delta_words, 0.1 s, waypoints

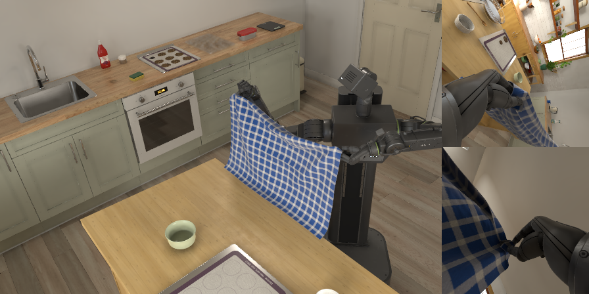R -16 899 1753, -71 -11 -70, 46 -82 -34, 0, tips 14 33 103, 14 46 104, 5 38 53, -8 36 47, -18 35 43. L 339 949 1324, -85 -11 51, 49 -52 70, 0, tips 12 -35 105, 15 -44 106, 5 -38 53, -9 -36 47, -18 -35 43. Camera 2217, -6 56 83, 99 10 0

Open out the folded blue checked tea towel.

R right 5 up 17 near 6 tipnear 3 ccw 2 tipleft 1t500508497i501492497m500500500r500500500l500500500 L left 12 up 13 near 22 tipaway 0 open 1t502481492i502517492m500500500r500500500l500500500
